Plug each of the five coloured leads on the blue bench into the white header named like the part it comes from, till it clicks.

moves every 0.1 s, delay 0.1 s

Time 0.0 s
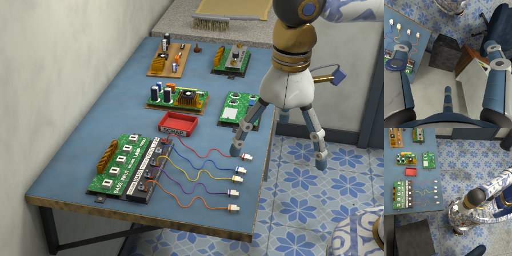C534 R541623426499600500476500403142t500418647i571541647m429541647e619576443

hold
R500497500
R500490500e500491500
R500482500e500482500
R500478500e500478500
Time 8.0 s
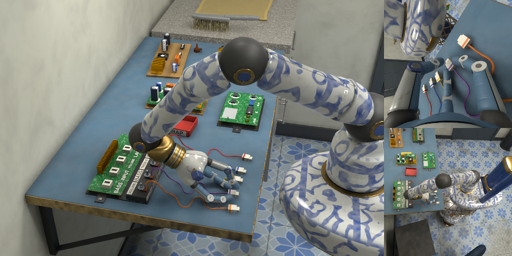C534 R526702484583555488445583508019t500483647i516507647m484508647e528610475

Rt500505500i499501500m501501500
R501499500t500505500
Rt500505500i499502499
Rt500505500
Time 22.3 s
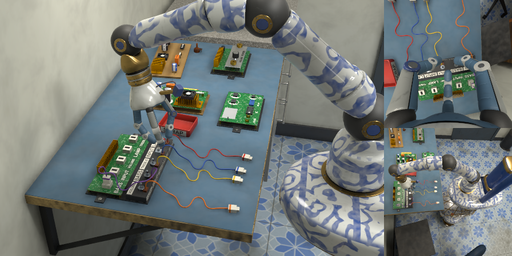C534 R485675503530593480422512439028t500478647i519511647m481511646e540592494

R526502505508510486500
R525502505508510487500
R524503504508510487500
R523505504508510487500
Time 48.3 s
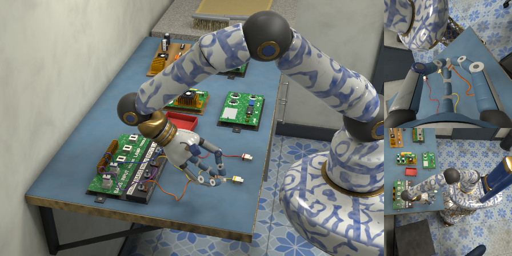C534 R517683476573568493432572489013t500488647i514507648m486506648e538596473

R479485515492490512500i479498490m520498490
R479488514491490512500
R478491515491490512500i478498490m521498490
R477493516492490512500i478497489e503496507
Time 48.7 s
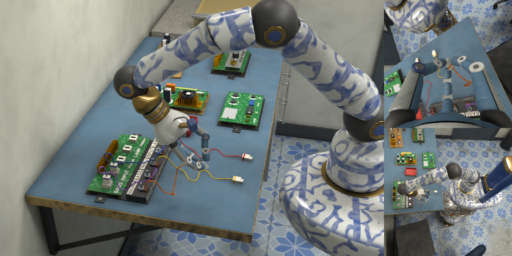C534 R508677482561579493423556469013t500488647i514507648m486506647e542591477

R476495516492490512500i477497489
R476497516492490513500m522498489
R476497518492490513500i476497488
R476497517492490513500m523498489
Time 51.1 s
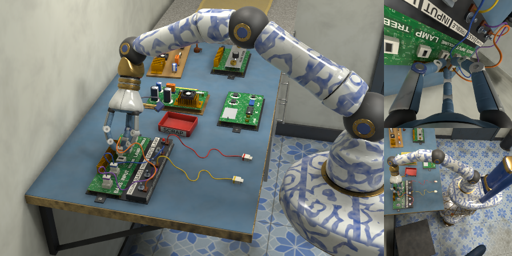C534 R457692516487584448482446418013t500488647i514507647m486507647e536611520

Ri467495481
Rm532496482
R500501501i467495480m532496481
R500503501501501501500i466495480m533496481
R501505501
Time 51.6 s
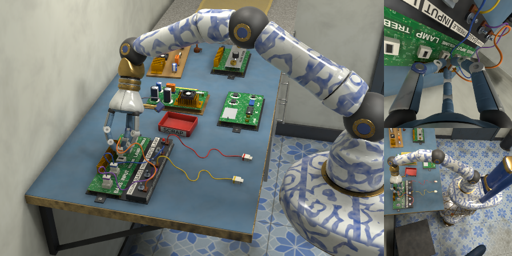C534 R457692516487584448482446418012t500488647i514507647m486507647e536611520

R501504500i466495479m533496480
R500503500i465495479m534496480
R500503500
R500503500i465495478m534496479
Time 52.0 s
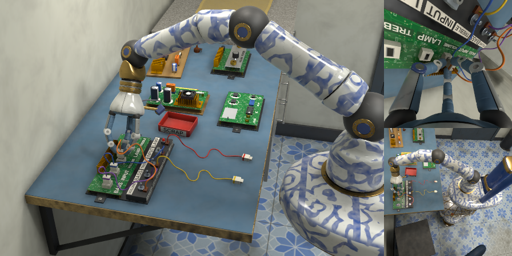C534 R457694516485585449481447417013t500488647i514507647m486507647e536611520

R500504500i464494478m535495479
R500505500i464494477
R500505500m535495478
R499506499
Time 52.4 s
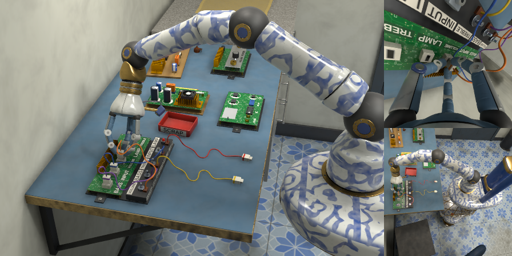C534 R457694516485585449482447417013t500488647i514507647m486507647e536611520

R499507498i463494476m536494478e499501496
R499507498i463493476m536494478e499501496
R499507499501500500500i462493475m536493477e498501497
hold
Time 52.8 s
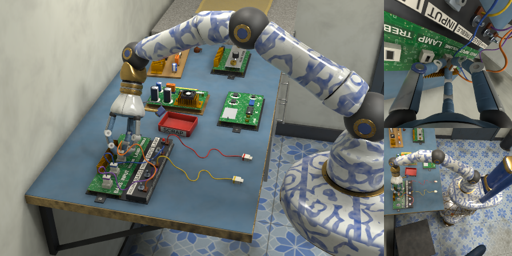C534 R457695516485584449482446418013t500488647i514508647m487508647e536611520

Ri461492475
R499505498m536492477
Ri461493474m536491476
hold
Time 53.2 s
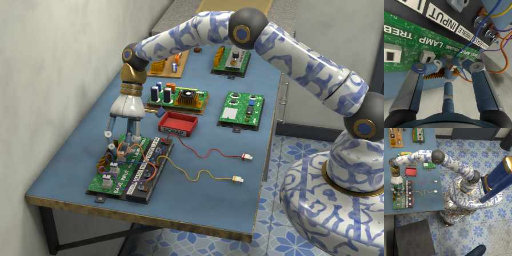C534 R457696516485585449482447417013t500488647i514508647m487508647e535611520

R499504500
hold
R499504500
Rm536491476
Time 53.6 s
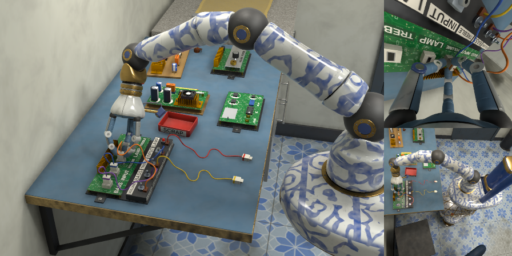C534 R457696516485585449482447417013t500488647i514508647m487508647e535612520

R499505498i461493474
R498505496
R498505496
Ri461493474
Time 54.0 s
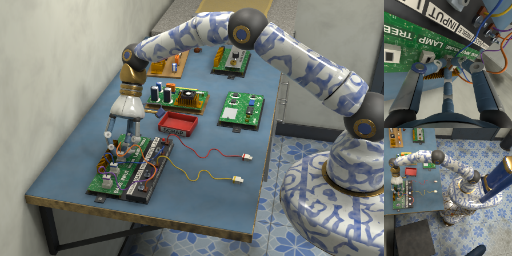C534 R457696516485585449482447417013t500488647i514507647m487507647e535612519

R499506499
R500506501
R500506501
hold
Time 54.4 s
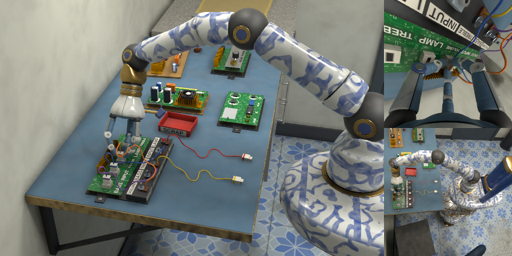C534 R457696516485585449482447417013t500488647i513508647m486508647e535612520

R499506499
R498507497i462493475
R498507496
hold
R499507499
R499507500
hold
Rm537492475
Ri462493476
hold
R499506499t500502500i476496488m525495487
R499505499t500505500i492498497m509498497
R499503500t500505500i497499499m504499499
R500501500t500505500i498499499m503499499
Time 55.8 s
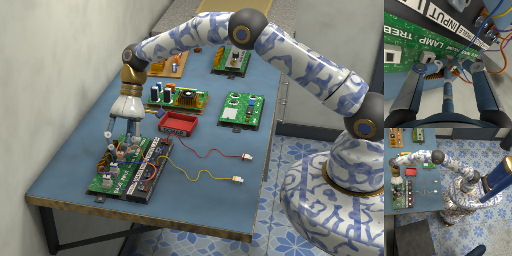C534 R457696516484585449482447417013t500489647i514508647m486508647e535612520

R500500500t500504500m503499499
R500499500t500499500i498500499m501499499
Rt500491500i501501499m498501499
Rt500485500i503502499m496503499
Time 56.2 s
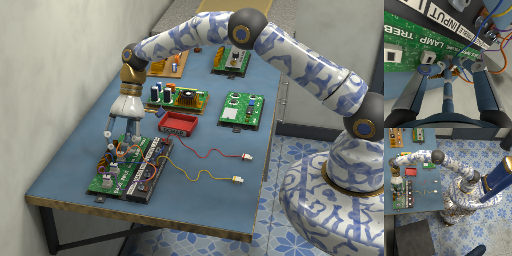C534 R457696517485585449482447417011t500494647i516508648m485508648e535612520

Rt500486500i503502499
Ri503502500
Ri501501500
Rt500496501
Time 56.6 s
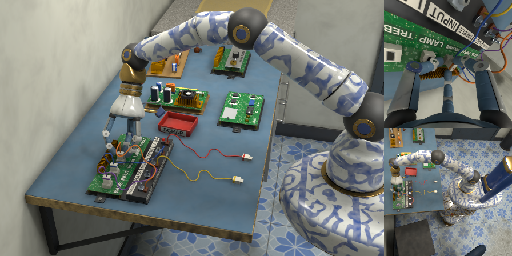C534 R457696516485585449482447417025t500481646i519510646m482511647e535611520

Rt500496501
R501499501t500495501
R501498502
R501496502t500495501
R500494502
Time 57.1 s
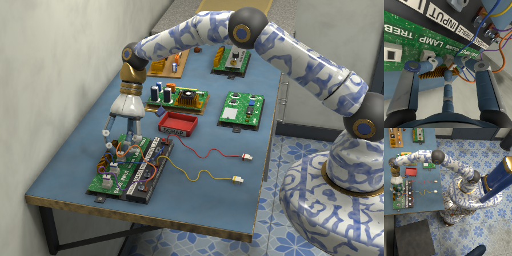C534 R457695517485585449482447417027t500479646i519511647m481511647e536611520

R500494502
R501495502t500501500
R501497501t500502500
Rt500503500
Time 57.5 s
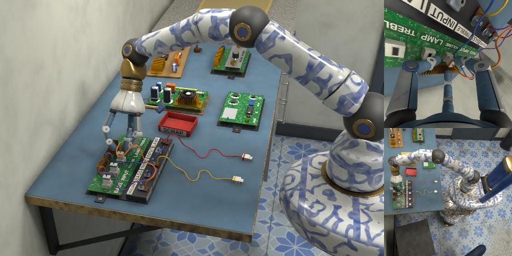C534 R457693517485585449482447417030t500475647i519511647m481511647e536610520

hold
hold
R501493503500501499500
R502485505501502498500
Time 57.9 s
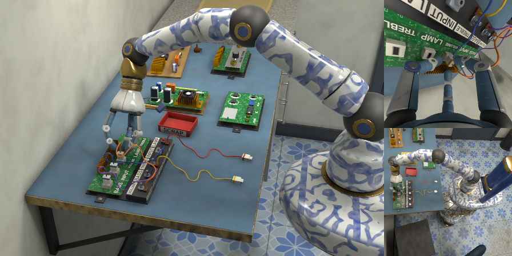C534 R457692518485585449481447417028t500478647i519511647m481511647e536610520

R505475506503504496500
R507469506504506492500
R510471504506508489500
R512476502507510488500
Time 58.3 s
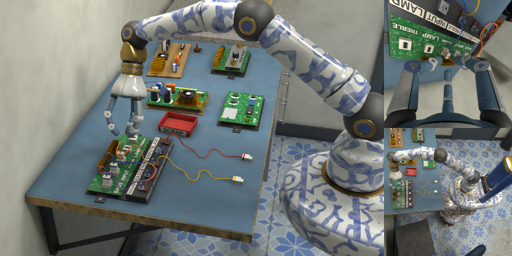C534 R460681520489588454471453417028t500478647i519511647m481511647e538605518

R515482501508511487500
R518488501508511487500
R521494500507510487500
R524497500507510487500
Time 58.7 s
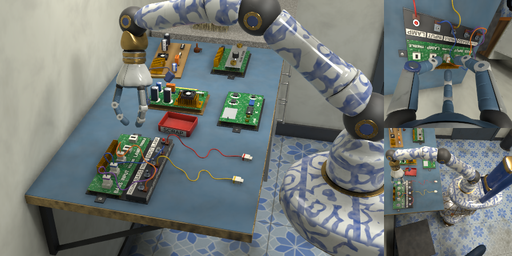C534 R467674521499594466449470419028t500478647i519511647m481511647e540599511

R524499501508510487500
R525500501508510487500
R526501500508511486500
R525501500508511487500
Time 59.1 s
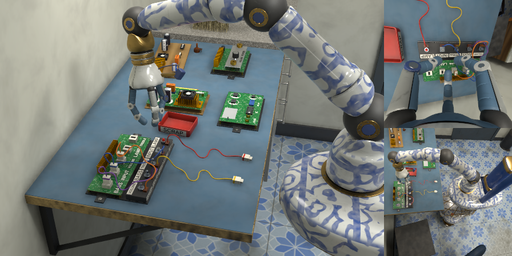C534 R477674522511596475435488425028t500478647i519511647m481511647e542594505

R525501501507510487500
R526501501507510486500
R526501501508510487500
R525501500508510487500
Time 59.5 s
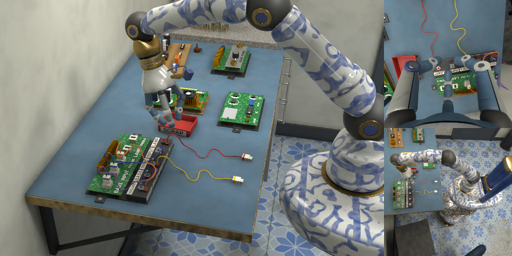C534 R491675522529594483422513439028t500478647i519511647m481511647e543592501

R525502501507511487500
R525503501507511487500
R525504501508510486500
R523505501508510487500e493506491
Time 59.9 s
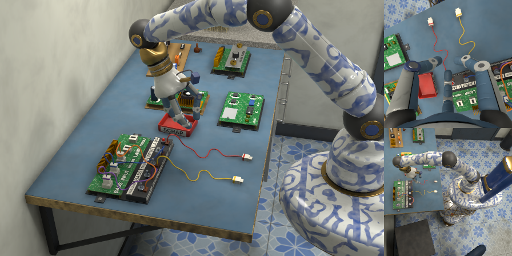C534 R502676523544589487418535455028t500478647i519511647m481511647e543591498

R522507502508511487500
R521509501507511487500
R520512501507510487500
R519514501507510487500
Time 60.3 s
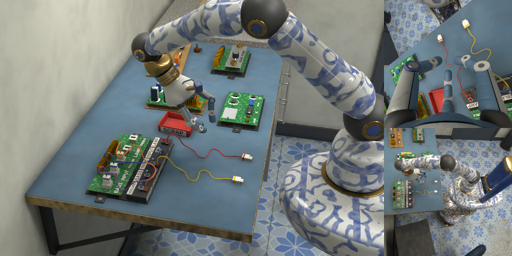C534 R512679523559580488421555474028t500478647i519511647m481511647e540594495

R518517502508511487500
R517519502508511487500
R516520502507510487500
R515521502507510487500
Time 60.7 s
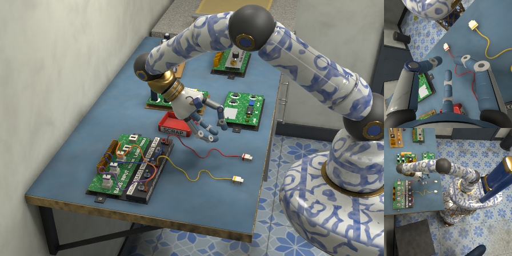C534 R521687524572568486431572494028t500478647i519511647m481511647e534601494

R513520502507510489500
R512518501507509490500
R510513501505506492500
R506508501503504495500
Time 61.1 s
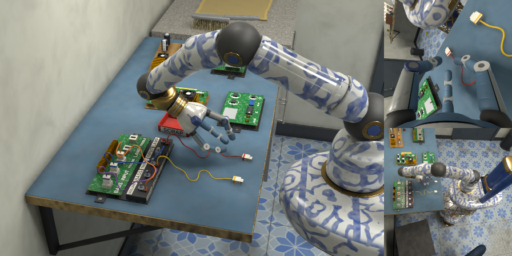C534 R526695524580557482444582510028t500478647i519511647m481511647e528610496

R503504501
hold
hold
hold
R505501498500501500500
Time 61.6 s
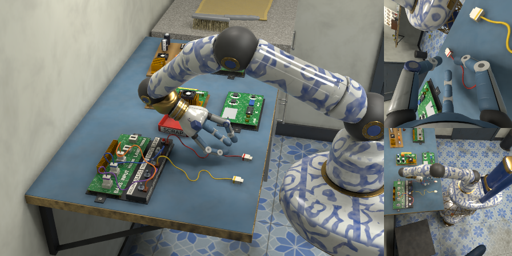C534 R528696525581555481447584513028t500478647i519511647m481511647e527613496

R511502497500503500500
R517504496500505500500
R520506495499506500500
R519507495499505500500
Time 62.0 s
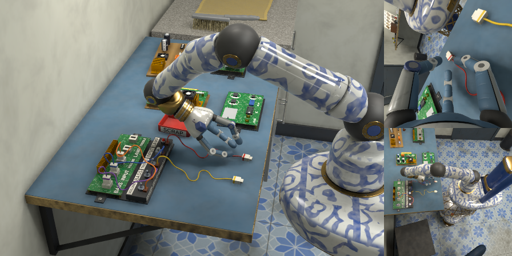C534 R532698523580555477447584516028t500478647i519511647m481511647e528611497

R516508496500504500500
R509509497
R503508499500501500500
hold
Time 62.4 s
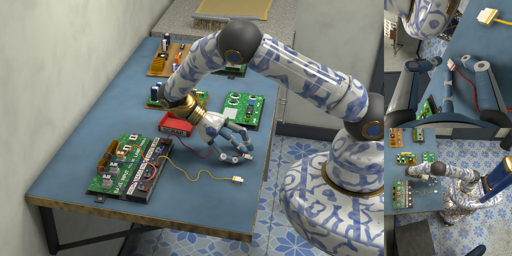C534 R539701521579555472448584518028t500478647i519511647m481511647e529610497

R500502500
Ri500503501
Rm499503501
Rt500503500i497502501m502502501
Rt500506500i495500501m505500501
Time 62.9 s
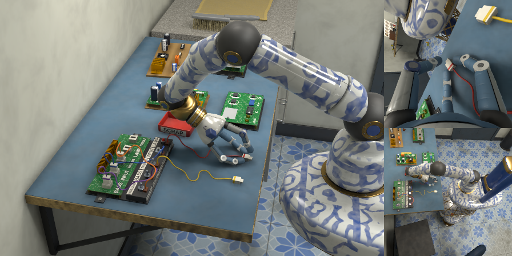C534 R538702521579555472449584518026t500478647i519508646m481508646e529611498

R500501501i495500500m505500500
Rt500506500i494499500m506499500
Rt500506500i494499500m506499500
Rt500506500i498502500m502501500
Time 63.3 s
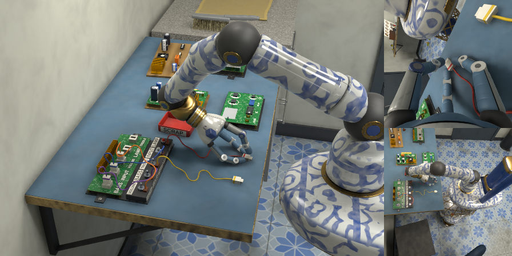C534 R538702522579555472449584518017t500485647i516507647m484507647e528611498

R500499500t500506499i499502499m501502499
Rt500506500
Rt500505500
Rt500504500
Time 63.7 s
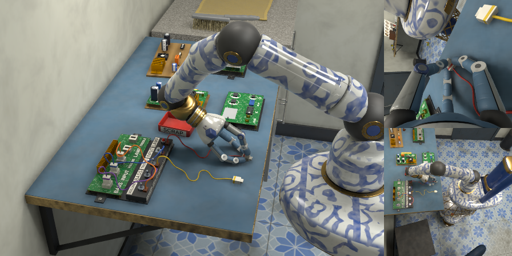C534 R538702522579555472449584518012t500493647i516508647m484508647e529611498

Rt500501498i494498498m506498498
Rt500500498
Rt500501499i493497498m507497498
hold
Rt500501500
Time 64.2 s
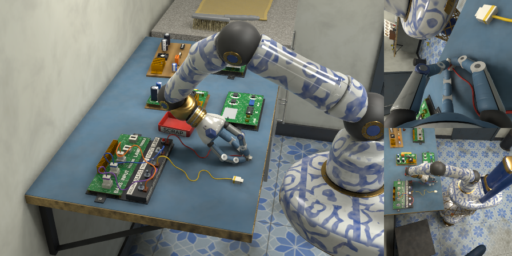C534 R538702522579555472449584518009t500495645i515506647m485506647e528611498

Rt500497500i495499498m505499498
Rt500493501i496500499m504500499
Rt500491502i497501500m503501500
Rt500493501i496501499m504501499
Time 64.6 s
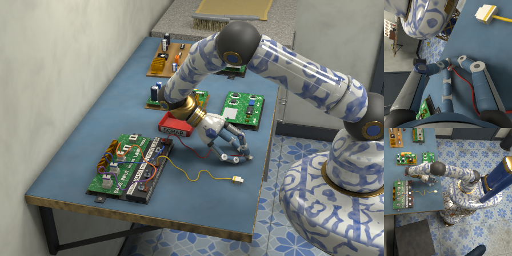C534 R538702522579555472449584518010t500493645i515506647m485506647e528611498

hold
Rt500499500i494500499m506500499
Ri494500498m506500498
Ri493500498m507500498
R501499500t500501500i494499498m506499498
R501498500
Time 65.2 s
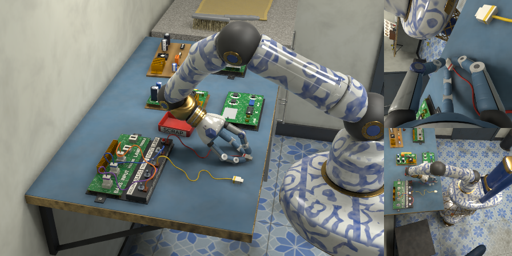C534 R538702522579555472449584518015t500486647i515507648m485507648e528611498

R500497500i493499498m507499498
R500494500
R500492500i492499497m508499497e501496496
R500491500i491498497m509498497
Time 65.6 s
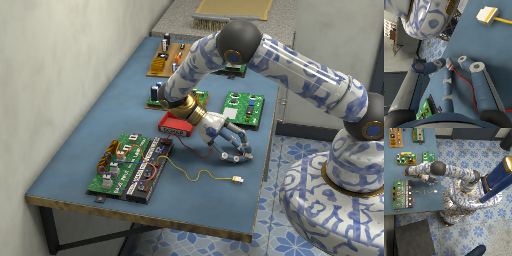C534 R538701522579555472449584518015t500487647i515507648m485507648e529610498

R500491500i490498496m510498496
R500493500
R500495500i489498496m511498496
R500497500i489498495m511498495
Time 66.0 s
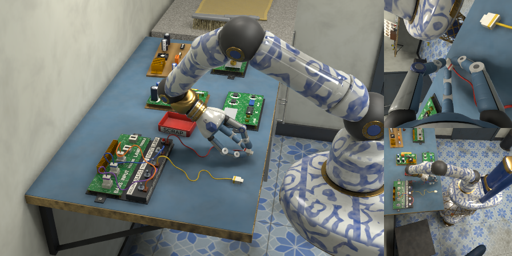C534 R539697522579555472448584518014t500487647i515507648m485507648e530607496

R500498500i488498495m512498495
hold
Ri487498494m513498494
hold
Ri486498494m514498494
R500497500
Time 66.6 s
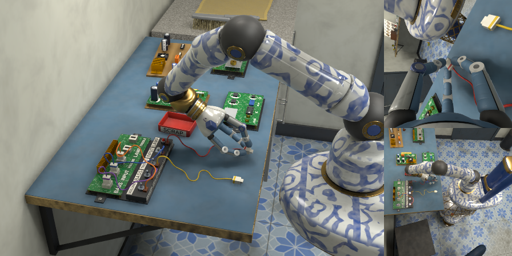C534 R538696522579555472449584518014t500487647i514507648m486507648e530607496

R499491500i485498494m515498494
R496485500499498503500i484498493m516498493
R490481501496494506500
R485480501494492509500i483498493m517498493
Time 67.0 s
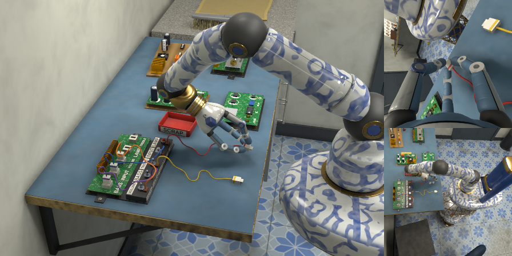C534 R538693522578556472447583517014t500487647i514507648m486507648e532604496

R482481501494491511500i483498492
R481481501494490512500i482498492m518497492
R480481501493489512500
R479483502493489512500
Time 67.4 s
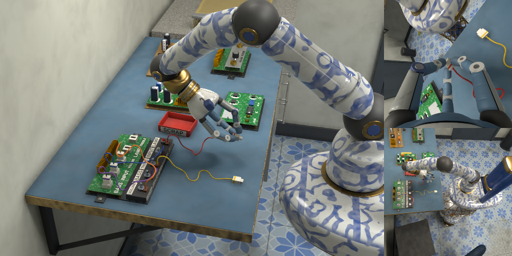C534 R531685522573564477435575504014t500487647i514507647m486507648e537597495

R478485502493489512500i481498491m519497491
R478488502493489512500m520497491
R477490502493489513500i480498491
R476492502493490513500m521497490
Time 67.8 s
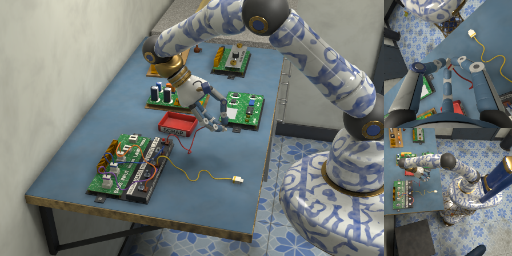C534 R521678523563575481423561484014t500487647i514507647m486507648e541592496

R475493502493490512500i479497490
R474495502493489512500
R473497502493489513500i478497490m522497490
R474498502493490513500m522497489
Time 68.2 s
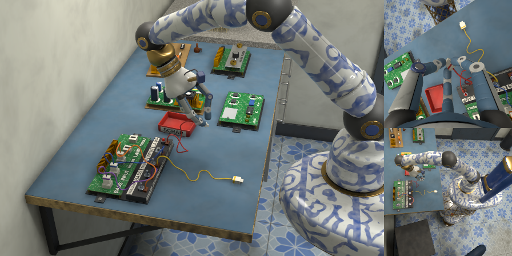C534 R510675524551584482417543465013t500487647i514507647m486507647e543591498

R473498503493490513500i477497489m523497489
R473498503493490513500
R473498503493489513500m523497488
R474498502493489513500i476497488m524497488e496506506
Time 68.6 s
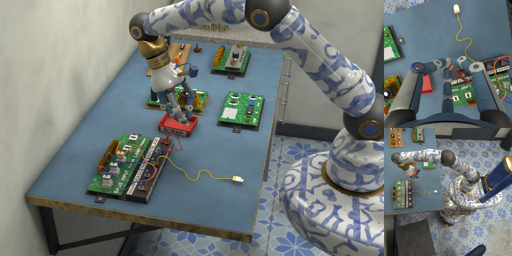C534 R497674525538591480418523448013t500487647i514507647m486507647e542593502

R474498503493490512500
R473498503494490513500m525497487
R473499503493489513500i475497487
R474498503493489513500
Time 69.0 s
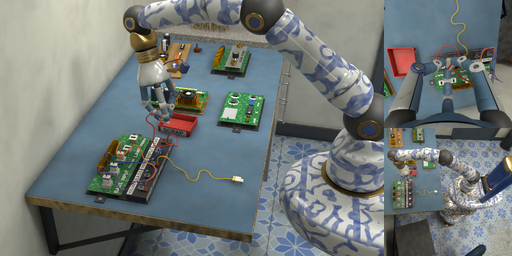C534 R485673526524594476425502433013t500487647i514507647m486507647e540596506

R474499503493490513500i474497487m526497487
R475500502493490513500i474497486m526497486
R477503502493490513500i473497486
R479506503493490513500m527496486
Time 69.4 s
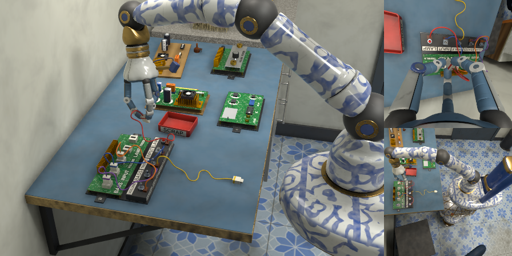C534 R472673527509594468442478422013t500487647i514507647m486507647e538602512

R481510503493489513500i473497485m527496485
R484515502493489513500i472497485m528496485
R488520501493490513500
R492523501494490512500
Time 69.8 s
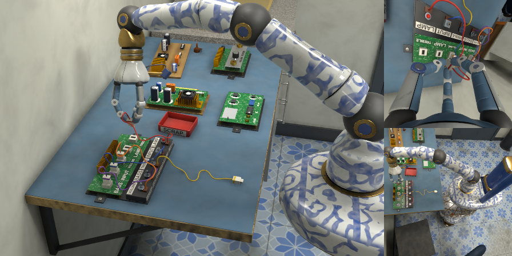C534 R463677528497591458461461417013t500487647i514507647m486507647e536609518

R495524501494491511500i471496484m529496484
R496523501495493509500
R498519501497497505500
R500515500499499502500i470496483m530496483
